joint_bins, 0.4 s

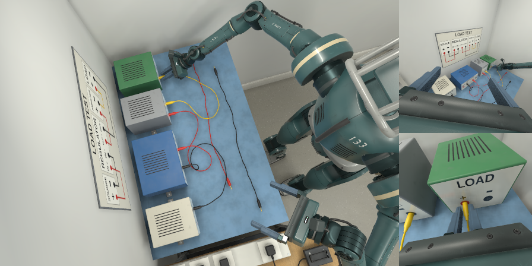R joints 15 71 -47 68 -21 -1 -78, 496 -609 56, 80 -15 -58, -17 -99 3, 15. L joints 49 40 -14 134 -107 74 4, 426 100 495, 58 -75 -30, -81 -56 -18, 110. Torso joints 484. Base. Camera 560 69 1291, -7 -27 -96, -90 43 -5

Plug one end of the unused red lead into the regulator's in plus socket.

126 129 130 130 128 127 128 60 128 128 128 128 128 128 128 255 128 128 128 128
